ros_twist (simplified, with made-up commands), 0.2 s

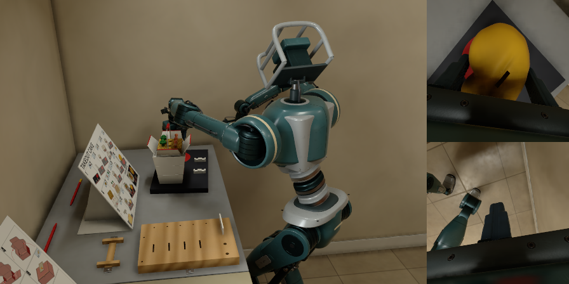R 417 -188 55, -1 1 -100, 69 -73 -1, 0. L 654 34 98, 25 -8 -96, -29 -96 1, 84. Base. Camera -698 1220 836, 63 -68 -38, -74 -67 -2

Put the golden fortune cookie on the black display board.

right_twist: {linear: {x: 0.000, y: 0.000, z: 0.000}, angular: {x: 0.00, y: 0.00, z: 0.00}}
right_gripper: {position: 0.000}
left_twist: {linear: {x: -0.003, y: 0.001, z: -0.096}, angular: {x: 0.00, y: 0.00, z: 0.00}}
left_gripper: {position: 0.083}
cmd_vel: {linear: {x: 0.000, y: 0.000}, angular: {z: 0.00}}
